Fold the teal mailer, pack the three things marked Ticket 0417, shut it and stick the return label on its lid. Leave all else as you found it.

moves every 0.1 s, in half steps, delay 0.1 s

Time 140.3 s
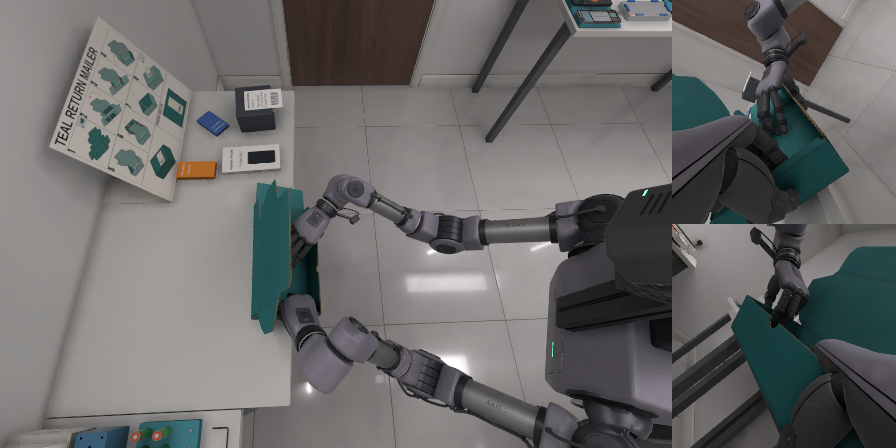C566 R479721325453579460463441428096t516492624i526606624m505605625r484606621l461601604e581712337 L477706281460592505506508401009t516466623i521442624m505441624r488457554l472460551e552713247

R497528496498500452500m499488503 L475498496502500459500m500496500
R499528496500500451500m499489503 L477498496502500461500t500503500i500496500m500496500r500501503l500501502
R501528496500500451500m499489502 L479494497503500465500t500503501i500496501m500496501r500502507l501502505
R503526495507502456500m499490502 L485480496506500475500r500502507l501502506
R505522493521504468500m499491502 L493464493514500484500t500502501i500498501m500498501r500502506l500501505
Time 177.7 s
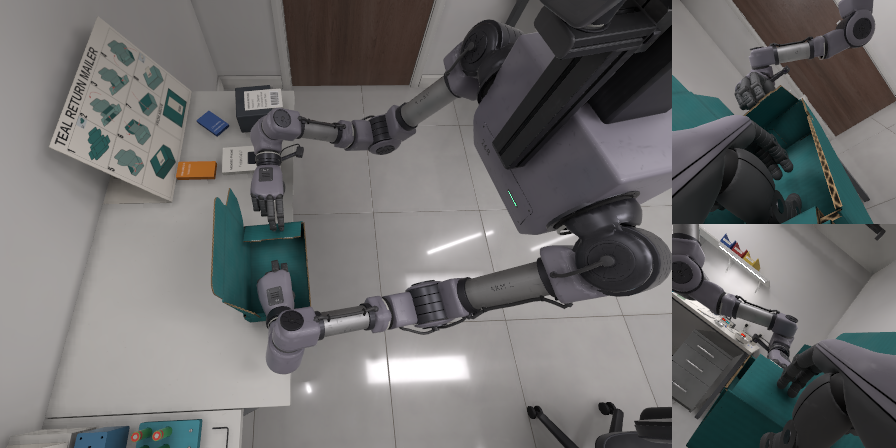C566 R468696338505579439506438421051t515515624i524583625m505578625r489540566l473537560e539691402 L471712305489590542521544413026t516471622i522431626m505430625r489460566l473462560e556685284

R508516487506500499500i500497500 Lt493532501
R506520487506500499500i500495500m500503500 Lt493533501
R506518489506500499500
Lt494532502
Rm500501501
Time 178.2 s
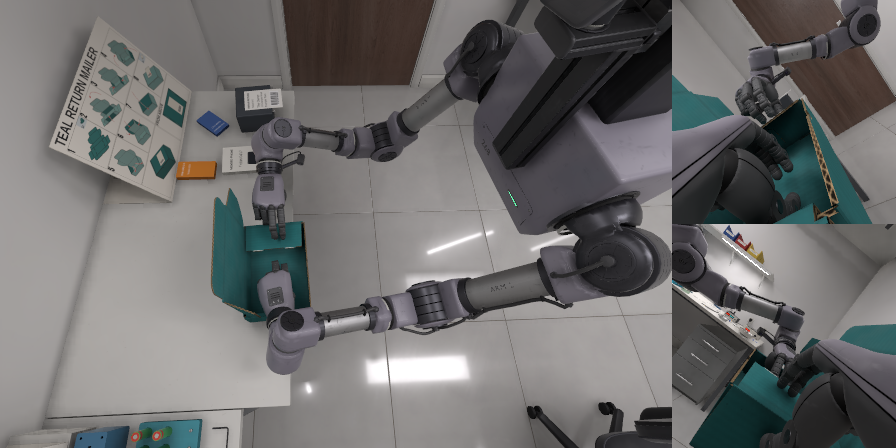C566 R469700335505582442506442419051t515514624i523580625m505580625r489540566l473537560e539692398 L471712305489590542521544413025t516470621i522431626m505430625r489460566l473462560e556685284

hold
Rm500500501
hold
R502506502508500501500i500496500
R502508502518500501500i500495500 Lt494531502
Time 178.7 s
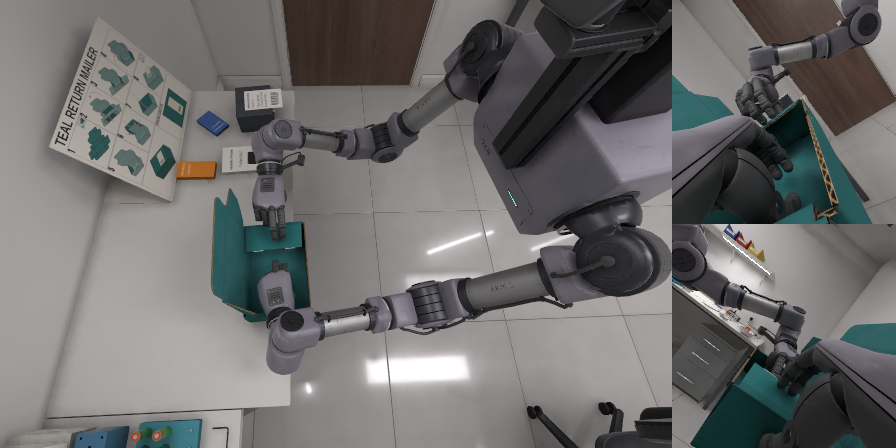C566 R469700335505582443506443418051t515514624i523580625m505581626r489540566l473537560e539692397 L471712305489590542521544413025t516470621i522431626m505430625r489460566l473462560e556685284

R502508502523500502500i500499500
R503508504525500502500t500508499i500497500m500496499l500500499
R501508504527500502500m500496499r500500499l500500498
R500508502527500502500t500507500i500496500m500495499r500500498
R502508502525500502500t500505500i500496500m500495500 Lt495531502
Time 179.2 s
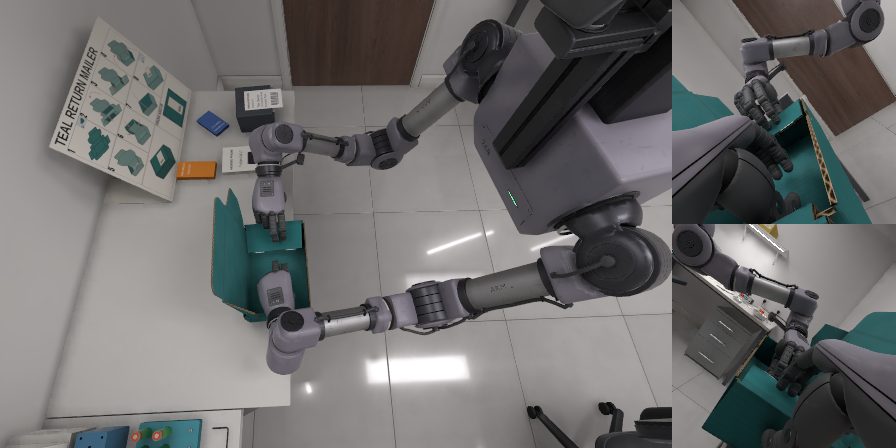C566 R468702336503592461507461408042t515520624i523577625m505579625r489540565l473537558e538691389 L471712305489590542521544413025t516470621i522431626m505430625r489460566l473462560e556685284

R502510502525500502500
R502512502527500502500r500500499
R502512502527500502500m500496499l500501499 Lt495531503
R502512502527500502500i500497499m500497499
R502510502525500502500
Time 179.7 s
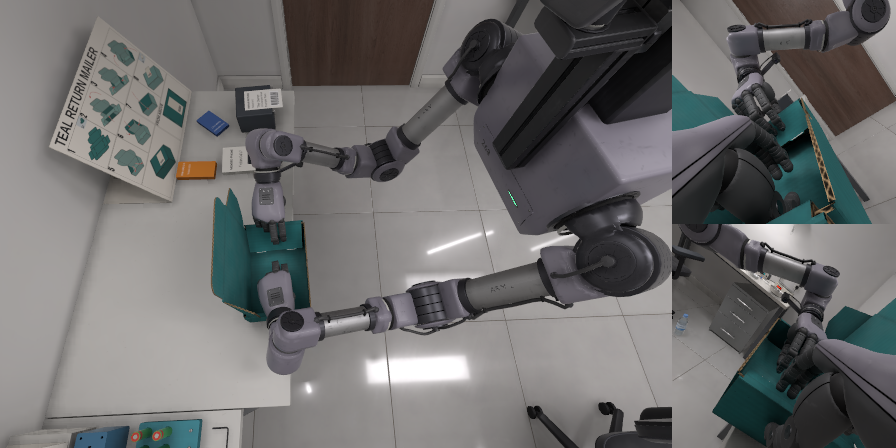C566 R468704337501598483508483402036t515524624i523575625m505576625r489540563l473538557e537688377 L471712304489590542521544413024t516470621i522431626m505430625r489460566l473462560e556685284

R502508502518500501500t500503499i500495499m500496499
Rm500496500
hold
Lt495533503
Rt500501500i500497500 L503502504500500500500
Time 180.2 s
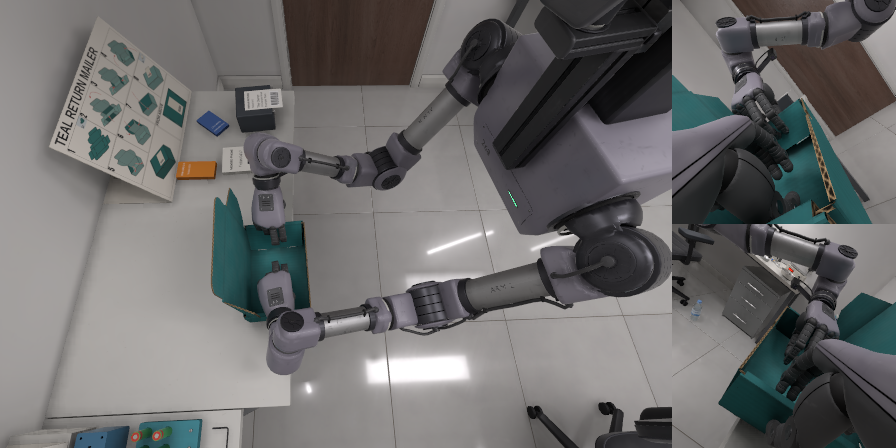C566 R468705337501600493508493401030t515527623i523572625m505573625r489540563l473538557e537687373 L471712304489590542521544413024t516469621i522431626m505430625r489460566l473462560e556685284

R503502504t500501500m500497499 Lt495534502
Ri500496500
R502500500
Rt500501500 Lt496524500
Rt500502500i500496499m500497500 L507518495t496523500
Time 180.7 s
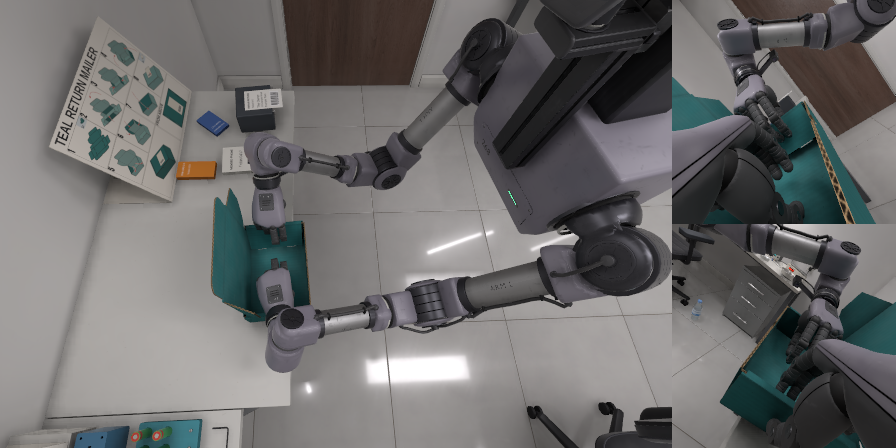C566 R468705337501600493508493401029t515528623i523572625m505572625r489540563l473538557e537687373 L471710305489590543521544413033t515478624i522431626m505430625r489460566l473462560e555685284

Rm500497500 L511534492500500498500t496521500
R500504500i500495499 L515552490499500496500t496520500
R500504502t500501500m500497499 L515552494
L514544502t496526503
Rt500503500i500497500 Lt497531505
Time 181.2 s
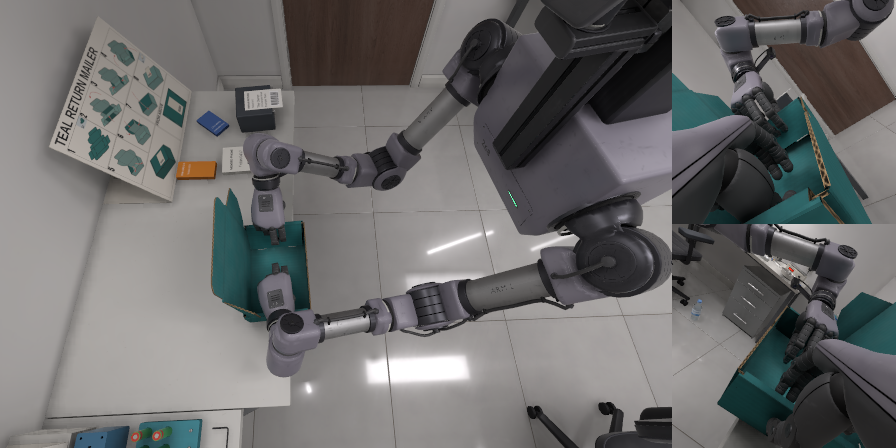C566 R468705337501600493508493401026t516529623i523570625m505571625r489540563l473538557e537687373 L471713303489590542521543412021t515466619i522431626m505430625r489460566l473462560e556685283

R503502506m500498500 Lt497533506
R503502508494500499500t500504499i500496500m500497500 Lt498535506
R503504508488500498500t500505499i500495500m500496500 Lt498536505
R504504510484500499500t500507498i500494499m500495499r500500499 Lt498539505
R503502508484500499500t500508498i499493498l500500499 Lt498540504
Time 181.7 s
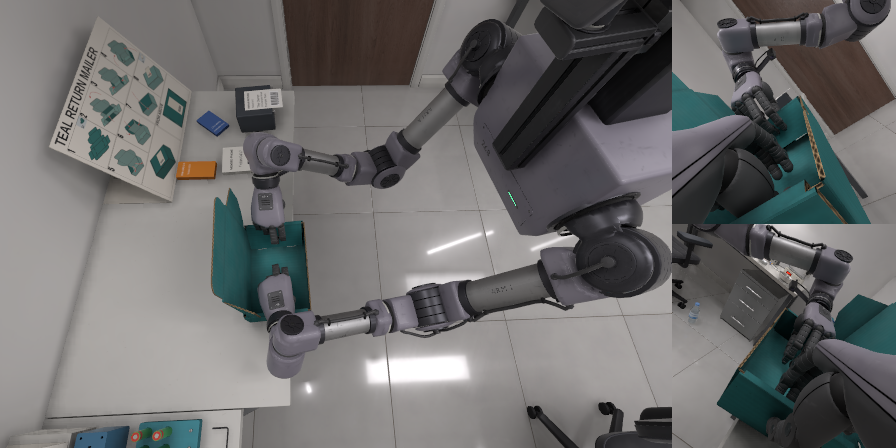C566 R468705337501599487508487401024t516530623i522569626m505570625r489540563l473538557e537688377 L471713303489590542521543412019t515465620i522431626m505430625r489460566l473462560e556685283

R503502508482500499500t500509498i499492498m500494498 Lt498541504
R503502508482500499500t500509498 Lt498542503
R505502507482500499500t500510497m500494498r500501499
R505502505484502499500t500511497i499492498m500494498
R505502503489502498500t500512496m500494498l500500499 Lt498541502
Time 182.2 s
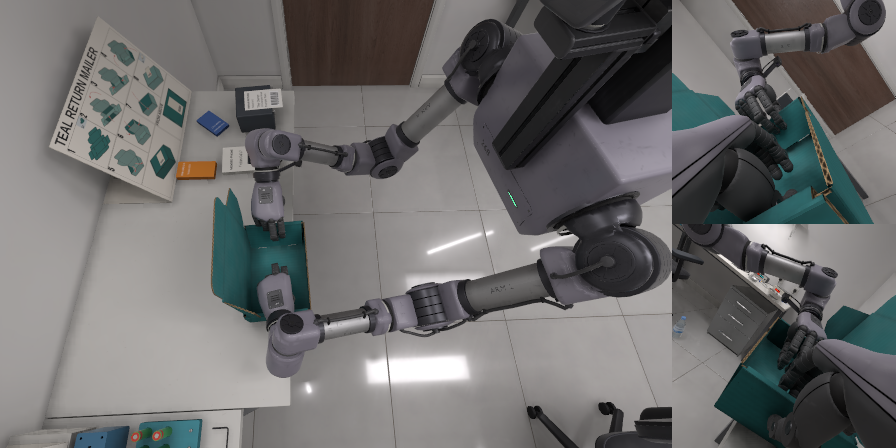C566 R468705337502596472508472404019t516533623i522566625m505567624r489541562l473538556e538690386 L471712303489590542521543412022t516467621i522431626m505430625r489460566l473462560e556685283

R504502501494500499500t500513496i499492498m500494498r500500499 Lt498541502
Rt500514496i499492498m500493498 Lt498541502
Rt500515495i499492498
Rt500516495i499492498m500493498
Rt501518494i499491498m500493498
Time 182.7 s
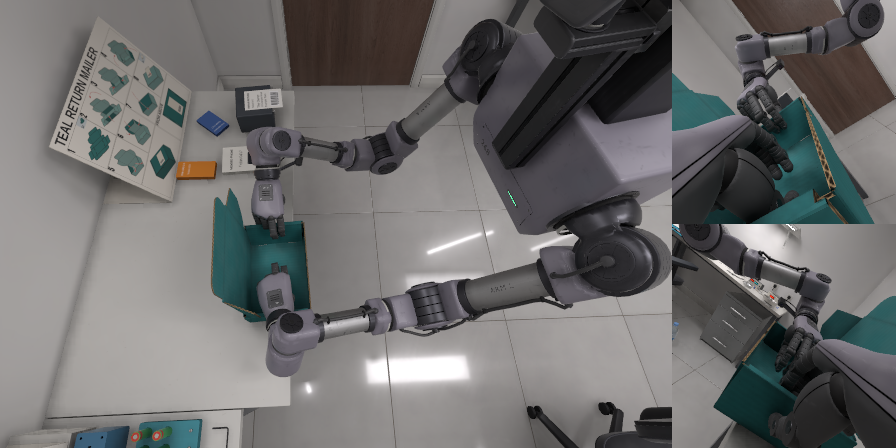C566 R467705338502595469507469405013t516534622i522563625m505563624r488541561l473538555e538691387 L471712303489590542521543412023t516469621i522431626m505430625r489460566l473462560e556685283

Rt501519493i499491497r500500499l500500499
Rt501520493i499490497m500492497
Rt501521492
Rt501522491i499490496m500492496l500501499
Rt501523490i499489496m500491496
hold
Rt502524490i499488496m500490496r500501499
Rt502525489i499487495
Rt502526488m500489495
hold
Rt502528487i499486495m500488495r500500499l500500499
hold
Rt503530486i499485494m500487494
hold
Rt503531484i499484493m500486493r500500499
Rt503532483i499483493
hold
Rt504534482i499482493m500485493l500501499
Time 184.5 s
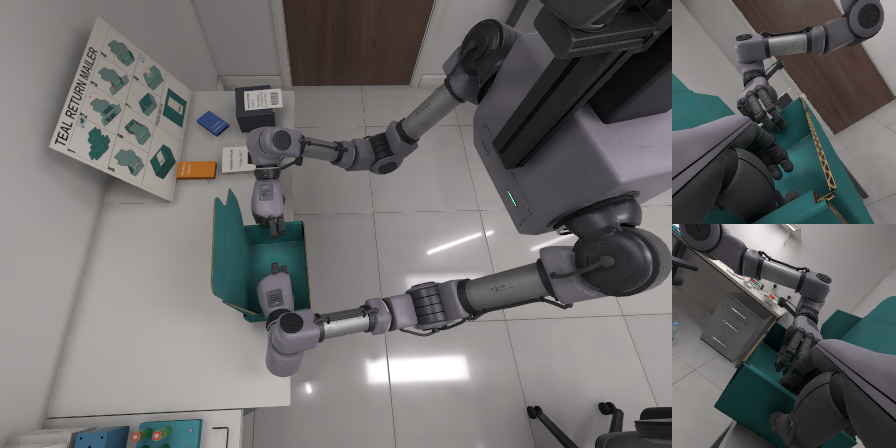C566 R468705338502595469507469405011t515536622i522562625m505563624r488543556l472540552e538691387 L471712303489590541521543412023t516469621i522431626m505430625r489460566l473462560e556685283

hold
Rt504535481i499481492m500484492r500501499
Rt504536480m500483492
hold
Rt505537479i498480492m500483491l500500499
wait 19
R506500499492500499500 L517540505
R504500501484500499500 L515536506
R504500501479500497500
R504500501477500498500
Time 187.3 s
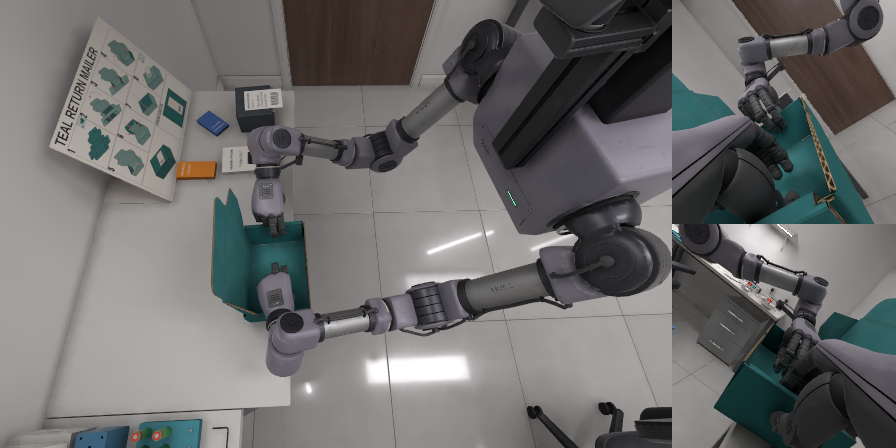C566 R468705338503593463507463407011t515537622i522562625m505563625r488543556l472540551e538691392 L471712303489590542521543412024t516470621i522431626m505430625r489460566l473462560e556685283

R504500501476500500500
R504498501478500500500
R504498499486500498500t504535480i498478490m500481490 Lt499538502
R504498497492500499500
hold
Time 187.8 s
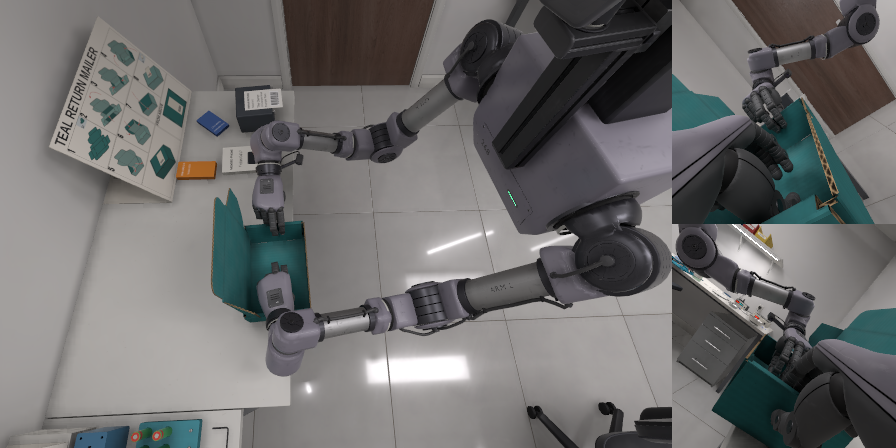C566 R467706339504587450506450414009t515538621i522562625m505563625r488543556l472540551e539692398 L471712304489590542521543412025t516470622i522431626m505430625r489460566l473462560e556685283

hold
Lt499538501
hold
Rt505533481i499482492m500485492
Rt506536480i498481492m500484492
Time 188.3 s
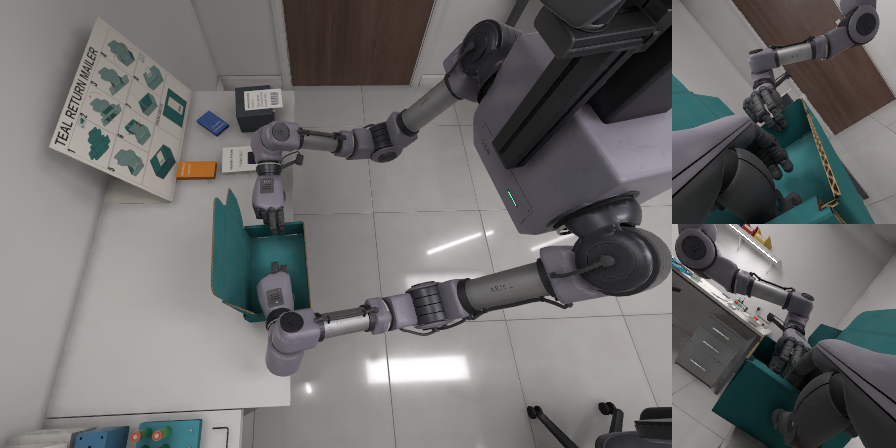C566 R467706339504586450506449414005t514539621i521558623m505559623r488543556l472540551e539692398 L471712303489590542521543412024t516470622i522431626m505430625r489460566l473462560e556685283

Lt499538501
Lt499537501
hold
R505498493504500501500t504530485i499484493m500487493r500500499
R505500491518500501500t503523491i499487496m500490496
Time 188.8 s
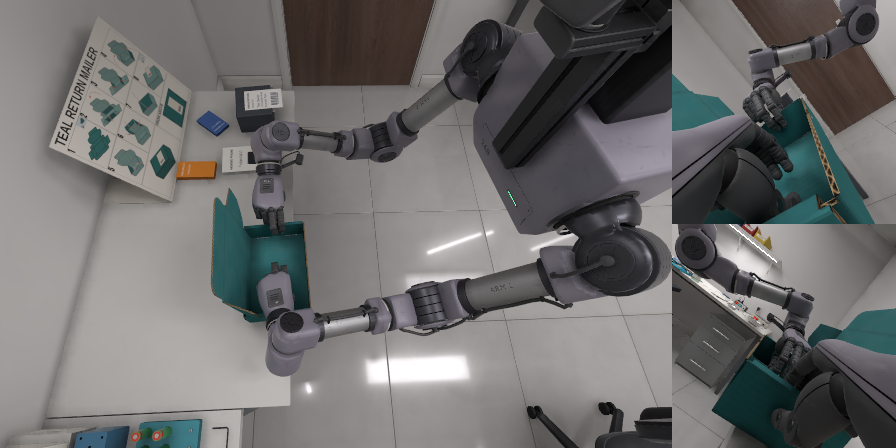C566 R467706339504587450506450414004t515539622i521558624m505559624r488543556l472540551e539692397 L471712303489590541521543412024t516470622i522431626m505430625r489460566l473462560e556685283

R506502489529500501500t502518493i499490497m500493497 Lt499536502
R506506489533498503500t502515494i500492497m500494497
R506510489535498503500t501513495i500493497m500495498
R507512491537500502500t501512496i500495498m500497499
R507514491533500503500t500511497m500498500
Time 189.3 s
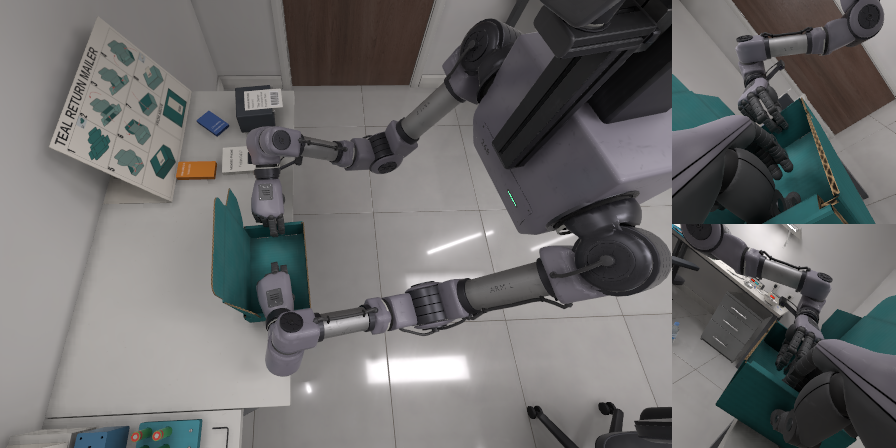C566 R467706338502597475508475403005t515538622i521558624m505559624r488543555l472540551e537690383 L471712303489590541521543412024t517470622i522431626m505430625r489460566l473462560e556685283

R507518493529500501500t500510497i500496499
R509522494520500501500t500509497i500496499
R509524494m500499499 Lt498537501
R510526496t500508498i500497499r500500501
R510530498t501509497i500496499m500497499
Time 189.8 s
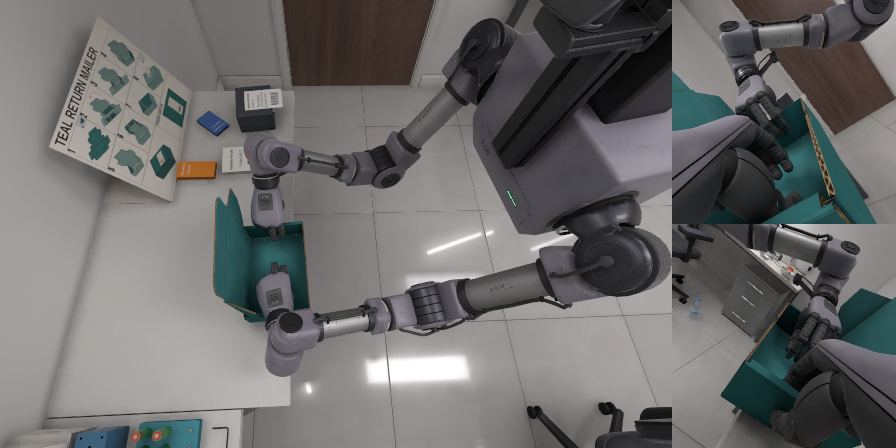C566 R467707338499600492508492401005t515537623i521557624m505559624r488543554l472540551e538688374 L471712303489590542521543412024t517470622i522431626m505430625r489460566l473462560e556685283

R510534498
R510538500i500497499
R510538500 Lt498535502
Rm500499499
R512538500
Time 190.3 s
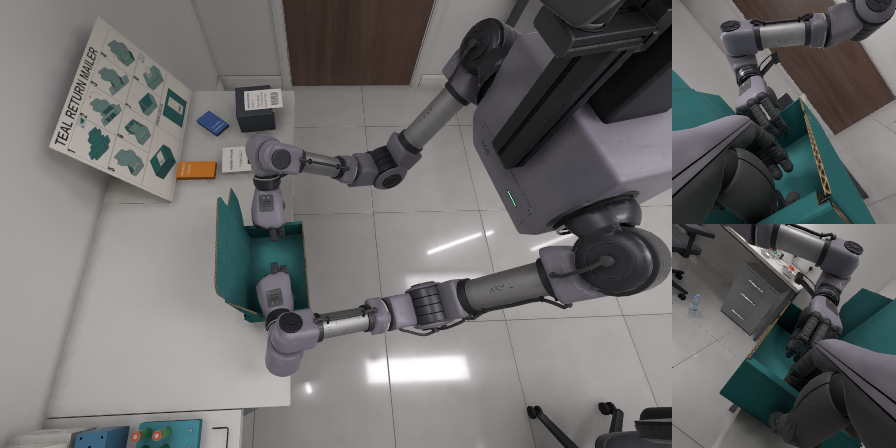C566 R467708338496600492508492401005t515536623i521556624m505557623r488543554l472540551e539688374 L471712303489590542521543412024t517470621i522431626m505430625r489460566l473462560e556685283

Lt497534503
hold
Lt497533503
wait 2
R512520502 L519526505504498497500
R511506502 L519516507t497535502
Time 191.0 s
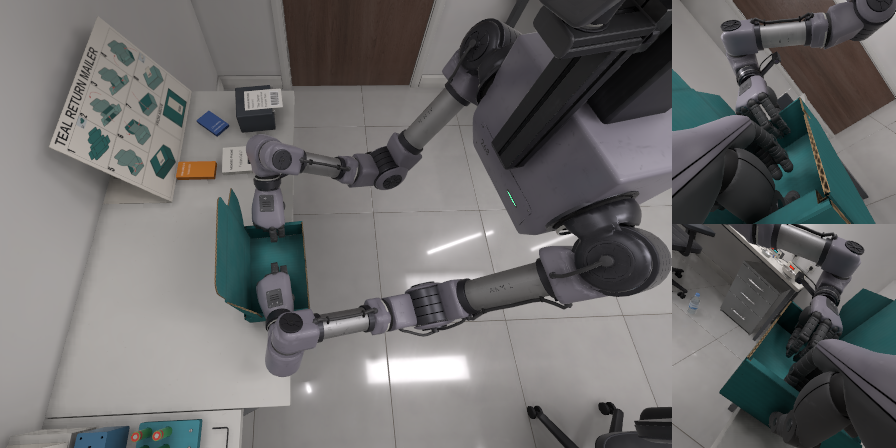C566 R467708338496600492508493401006t515536623i521556624m505557623r488543554l472540551e539688374 L471712303489590542521543412024t516470622i522431626m505430625r489460566l473462560e556685283

R502504500 L509516505
R493504497501502494500i500496499m500497499 L496518501502502498500
R481504497501504496500 L481522495500504498500t500529501
R471504499499506496500t501510497 L471522495500504498500
R467504499499506496500m500496499 L465522496500504500500t495527501
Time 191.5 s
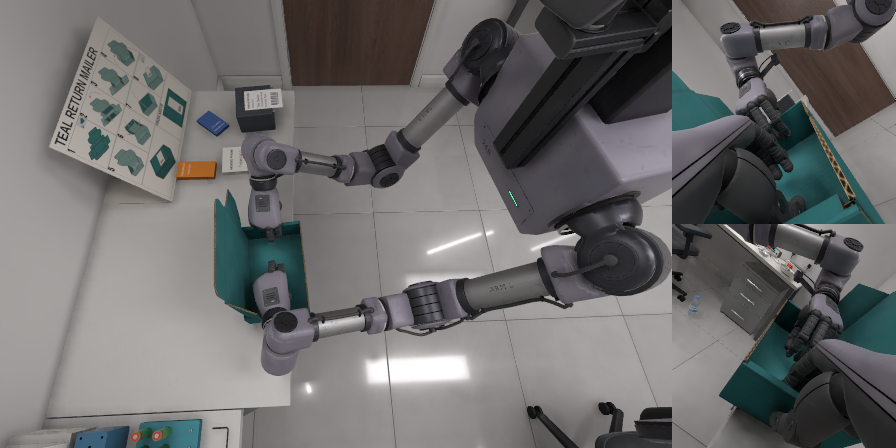C566 R463708337500600493506493400006t515537623i521557624m505558624r488543556l472540551e534686374 L467711304491590543520544412030t521476623i522431626m505430625r489460566l473462560e551681282

R468504501500506498500i500496499 L465522497500504500500t492526501
R462506500500506498500 L461522498500504500500t487524501
R462506500500506498500t499511496 L459520498500506502500t485524502
R476504502t500511497i500495498m500496498 L471520499t485523501
R488506502500504500500m500495498 L490524500t487521501
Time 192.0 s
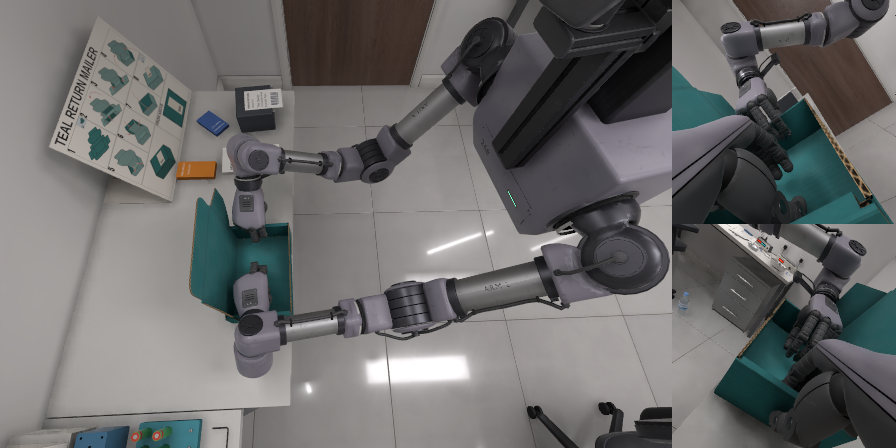C566 R455708337500600493502493400005t516537623i521557625m505558624r488543556l472540551e528681375 L457711303493590543517543411030t519475623i522431626m505430625r489460566l473462560e539667279

L498530500
R498506502 L500536502t487521501
L503540504502502502500t487523502
L509544505t487525502
hold
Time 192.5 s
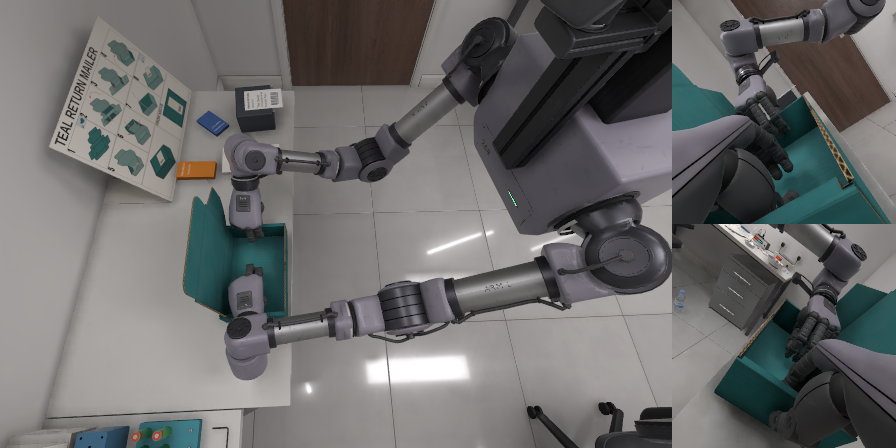C566 R454708337499600493501493400005t516536624i521556624m505557624r488543556l472540551e528681375 L456713302493590543516543411020t516466620i522431626m505430625r489460566l473462560e536662278

Lt488532503
Lt488534504
Lt488536504
R503502504500500500500 Lt488538504
Lt488540503
Lt488541503
hold
Rt500510497i500496499m500496498 Lt488541502
Rt500504499i500499500m500498500 Lt488542502
Rt500499500i500500499m500501500
Ri500501500 Lt488543501
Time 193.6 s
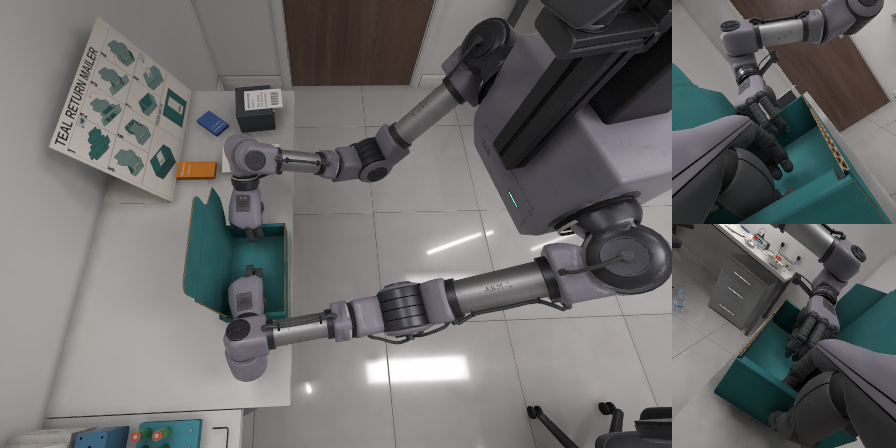C566 R454707337499600493501493400007t516536624i521557624m505558625r488543556l472540551e527681376 L456713302493590543516543411020t516466621i522431626m505430625r489460566l473462560e536662278

Rt500499500
Ri500501500m500501500
Rt500498500i500502500m500503500 Lt488541501
Rt500494500i501506500m500506500r500499502l500499502
Rt499493500i501506501m500506501r500497504l500499504 Lt489540501
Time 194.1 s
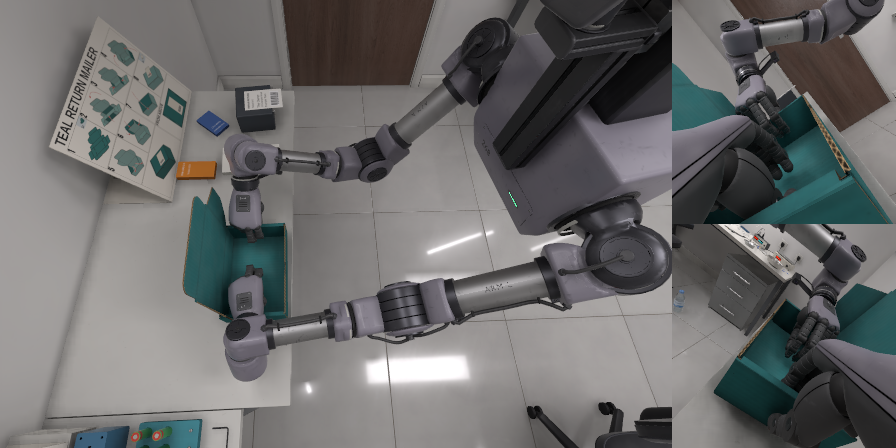C566 R453708337499600492501493400014t516532624i522560624m505562624r488543556l472540551e527681375 L456713302493590543516543411021t516466621i522431626m505430625r489460566l473462560e536662278

Ri500505501r500498508l500499504
Ri500503501r500499507l500499505 L512538512t489540502
Ri500502500m500501500r500499507l500499504
R505504505r500500507l500499504 Lt489539503
R513498504502500498500r500500507 Lt489538502
